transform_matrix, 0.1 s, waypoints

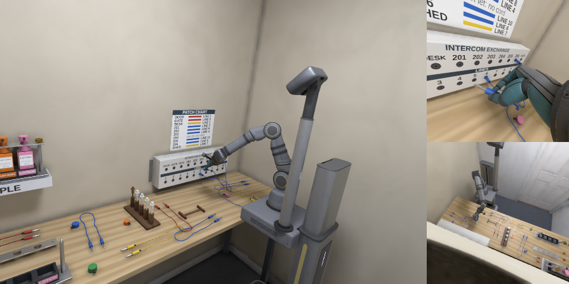R 526 138 208, 45 18 -87, 55 -83 11, 2, tips 14 30 104, 13 50 106, 6 38 53. Base. Camera -513 1120 777, 69 -68 -26, -67 -73 11
matrix: 0.703 0.550 0.452 0.526 0.532 -0.827 0.180 0.138 0.473 0.114 -0.874 0.208; gripper: 0.002; thumb: 0.014 0.030 0.104; index: 0.013 0.050 0.106; middle: 0.006 0.038 0.053
base: 0.000 0.000 0.000

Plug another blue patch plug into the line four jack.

matrix: 0.814 0.327 0.480 0.537 0.319 -0.942 0.102 0.156 0.486 0.071 -0.871 0.165; gripper: 0.000; thumb: 0.016 0.047 0.098; index: 0.016 0.032 0.099; middle: 0.006 0.037 0.053
